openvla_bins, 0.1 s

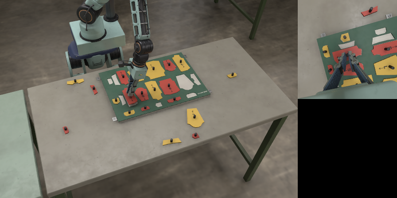R -96 -39 1577, -26 71 66, -37 -70 61, 10. Base. Camera 1222, 2 -66 -76

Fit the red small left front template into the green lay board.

129 129 129 128 128 128 0 128 128 128
